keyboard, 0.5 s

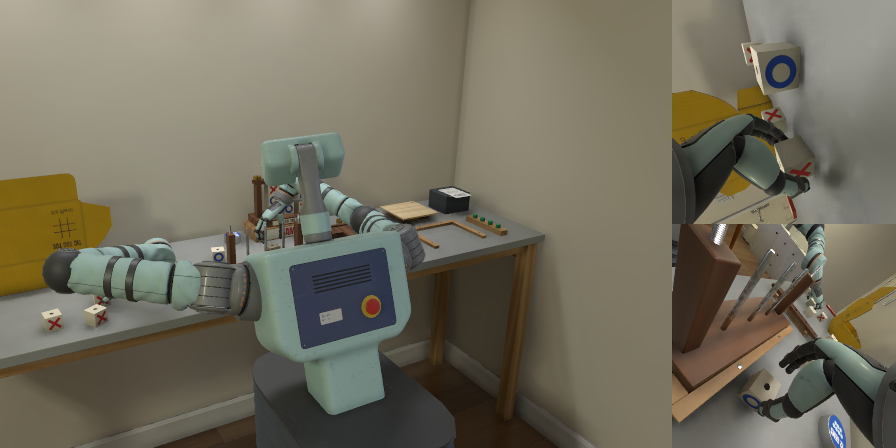R -190 663 1702, 0 100 -1, -78 0 -62, 52, tips 13 7 105, 18 71 106, 4 72 105. L -598 701 1372, -68 63 -38, 48 0 -88, 51, tips 13 -7 104, 17 -71 105, 3 -72 105. Base. Camera 1526, 1 34 94, 100 -2 0

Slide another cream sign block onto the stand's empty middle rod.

L> a1 r14 s1 i8 l16
